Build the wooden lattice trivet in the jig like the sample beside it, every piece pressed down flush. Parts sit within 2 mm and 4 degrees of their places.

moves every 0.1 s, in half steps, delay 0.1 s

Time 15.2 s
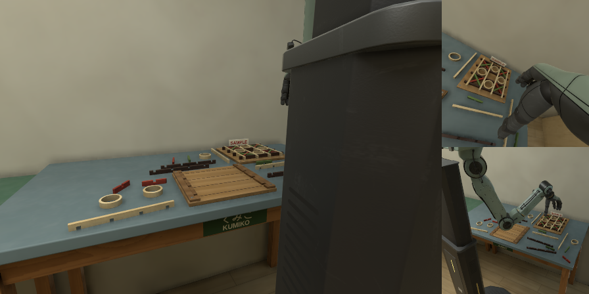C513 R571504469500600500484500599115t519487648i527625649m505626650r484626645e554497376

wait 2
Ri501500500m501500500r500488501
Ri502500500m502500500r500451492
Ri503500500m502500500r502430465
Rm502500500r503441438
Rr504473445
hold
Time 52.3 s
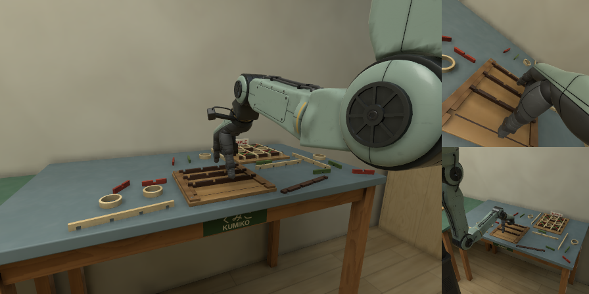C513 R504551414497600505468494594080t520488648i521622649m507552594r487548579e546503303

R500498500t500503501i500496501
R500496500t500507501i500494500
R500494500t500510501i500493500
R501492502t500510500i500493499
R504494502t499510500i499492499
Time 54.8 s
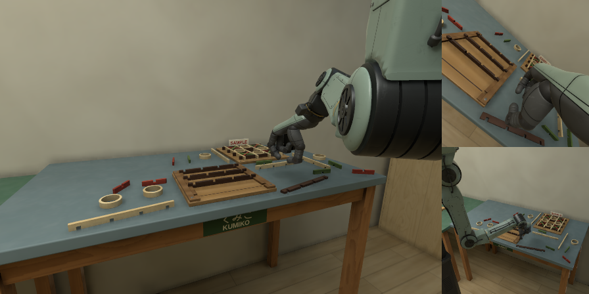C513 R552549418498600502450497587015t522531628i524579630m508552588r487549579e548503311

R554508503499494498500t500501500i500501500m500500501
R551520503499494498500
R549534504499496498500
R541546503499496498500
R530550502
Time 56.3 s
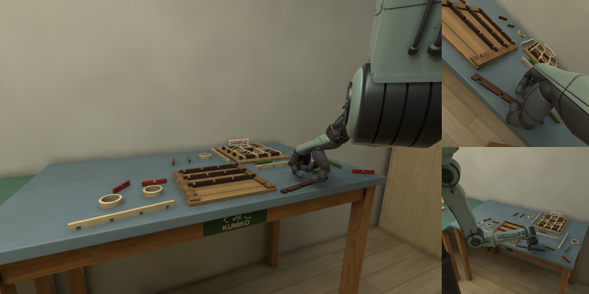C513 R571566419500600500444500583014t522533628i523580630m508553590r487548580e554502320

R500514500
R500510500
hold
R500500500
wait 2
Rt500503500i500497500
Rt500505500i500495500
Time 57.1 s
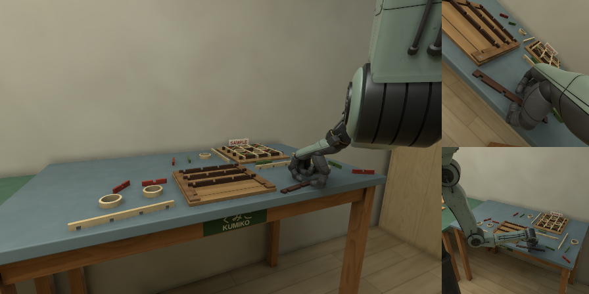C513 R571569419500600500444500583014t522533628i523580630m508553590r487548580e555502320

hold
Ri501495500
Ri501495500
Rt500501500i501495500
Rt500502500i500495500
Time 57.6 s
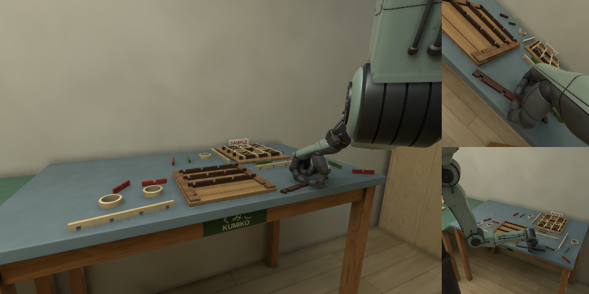C513 R571569419500600500444500583005t522538628i524572631m508553590r487548580e555502320

Rt500503500i500495500
Rt500503500i500495500
Rt500500499i500499499
R500502500t501503498i501497497m500500497r500500497
Rm500499496r500500496
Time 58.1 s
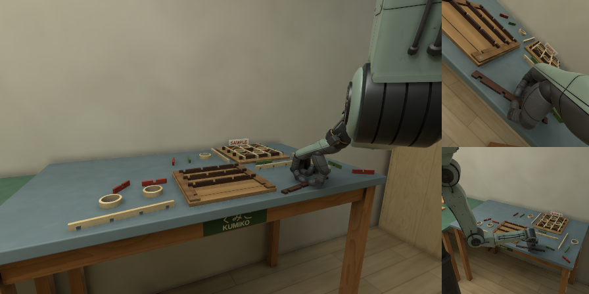C513 R571569419500600500444500583003t522539629i524569631m508553590r487548580e555502320

Rt501505499i501496498
Rt500504499m500500496r500500496
Rm500500496
Rm500500496r500500497
Rm500500496r500501497
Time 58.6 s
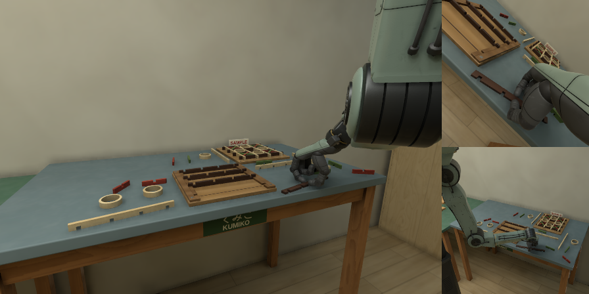C513 R571569419500600500444500583002t522539628i525569631m508552583r487549574e555502320

hold
Rm500501497r500501497
hold
hold
R500496500
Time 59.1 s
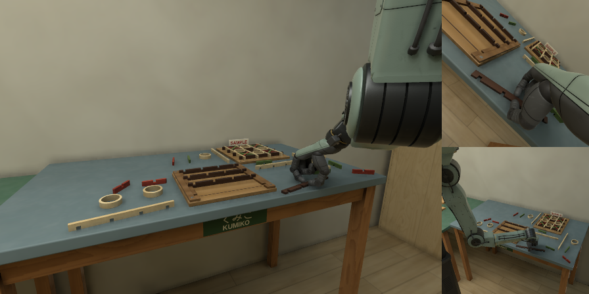C513 R571569419500600500444500583003t522539628i525569631m508553578r487550570e555502320

R500488500
R500484500
R499482498
R500482500
R500484500
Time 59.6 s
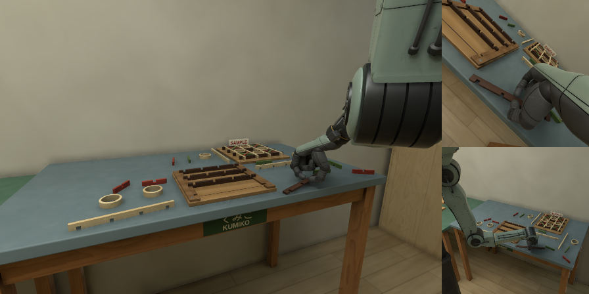C513 R571565419500600500444500583003t522539629i525569631m508553578r487550569e554502320

R500490500
hold
hold
hold
R500488500
R500476500
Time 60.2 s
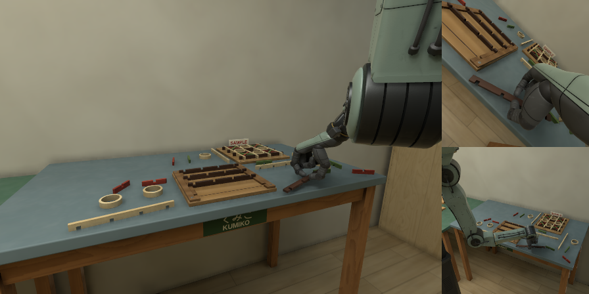C513 R571564419500600500444500583003t522539629i525569631m508553578r487550569e554502320

R500462500
R500450500
R500438500
R498436501
R498458501
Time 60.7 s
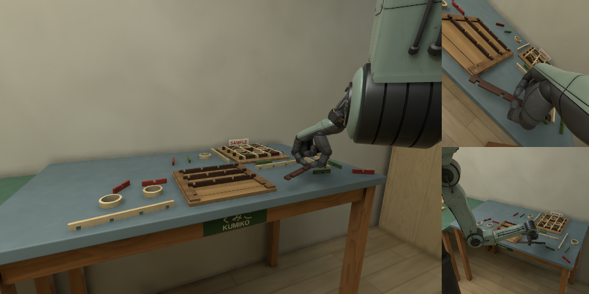C513 R571552419500600501444500583003t522539629i525569631m508553578r487550569e554502320

R500486500
hold
hold
hold
B500500499
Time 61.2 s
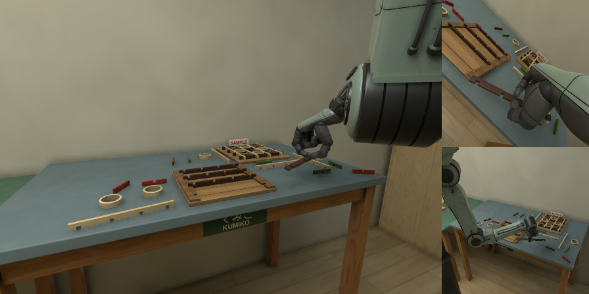C513 R571547419500600500444500583003t522539629i525569631m508553578r487550569e555502320

B503500493
B508500481
R501500502 B513500467
R503502503 B517499456
B520499448
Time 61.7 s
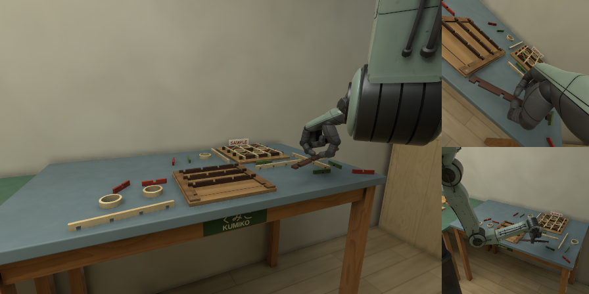C513 R580546421500600500450500586003t522539629i525569631m508553578r487550569e556502323

B522499445
R502500499 B522499444
B521499446
B518499453
B515499462
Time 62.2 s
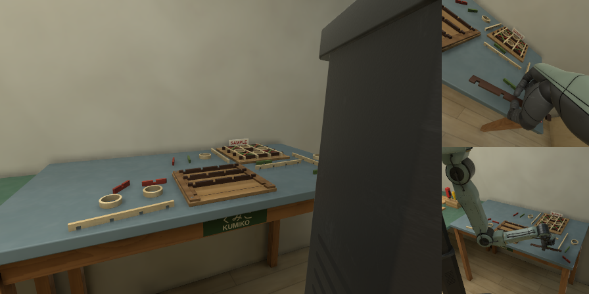C513 R607547423500600500469500595003t522539629i525569631m508553578r487550569e563502332

B510500474
R497498500 B505500488
R496498501
hold
hold
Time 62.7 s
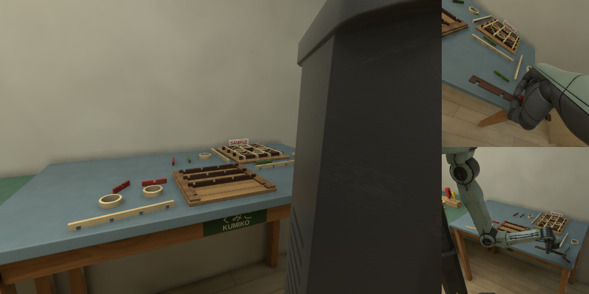C513 R616547423500600500475500597003t522539629i525569631m508553578r487550569e567502336

hold
R494500502500496500500
R483500504500490500500
R459500507498478501500
R435502509497466503500
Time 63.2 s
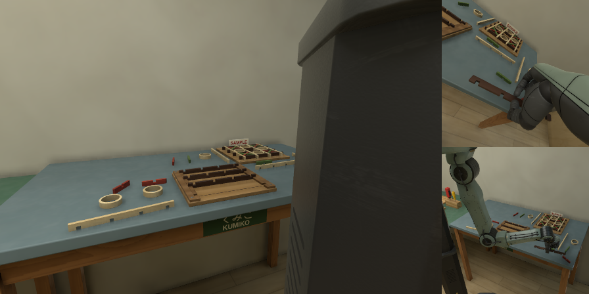C513 R613547423500600500470500595003t522539629i525569631m508553578r487550569e567502336

R413502513497452503500
R397502516496444501500t501505498i500496499r500501500
R390502519494440502500
R387502519495438504500
R387502519495438504500
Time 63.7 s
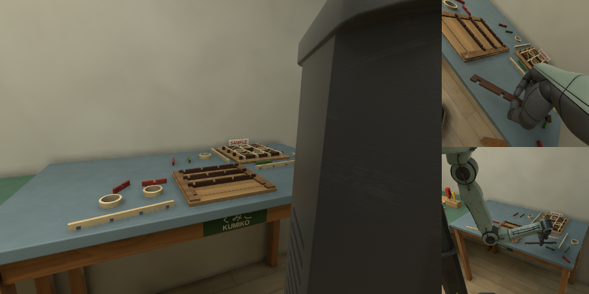C513 R586547427500600496428503569003t522539629i524569631m508553578r487551569e565501340

R389502518494438502500
R389502518493438501500
R387502519494440499500
R387502519496440501500
R387506516496440501500
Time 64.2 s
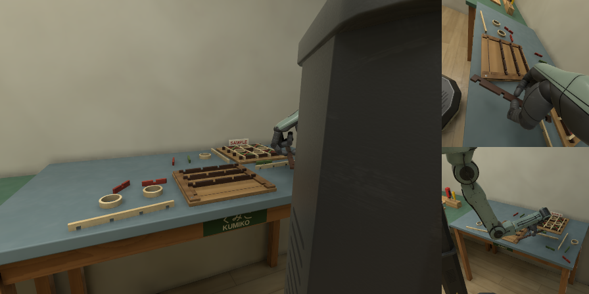C513 R556548431505599491402507517003t522539629i524569632m508553578r487551569e562499352

R393518517497442500500
R402532515497448500500
R426540510497460500500
R452540508499474498500
R478534505500488500500
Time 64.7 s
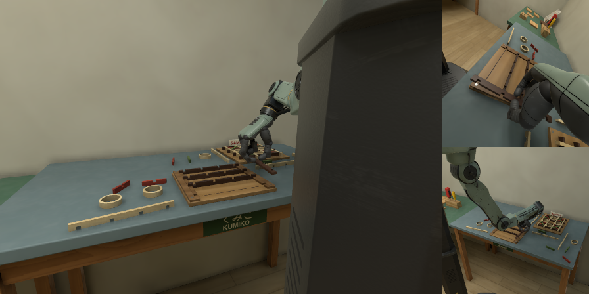C513 R531556434511599492405508471003t522539629i524569632m508553578r487551569e554494366

R493524501
R500512500501500502500
hold
hold
hold
R503504500493496511500
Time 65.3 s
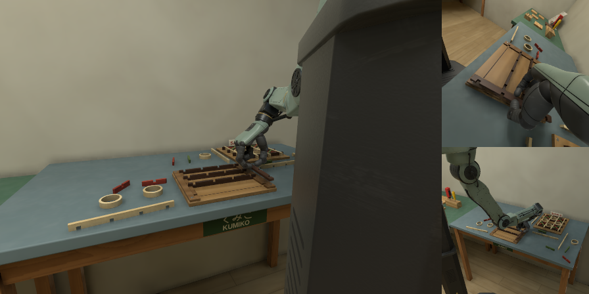C513 R529560435511599492406508467003t522539629i524569632m508553578r487551569e552492369

R506508501489492519500
R504512502493494513500
R500514500
R500510500
R499506498
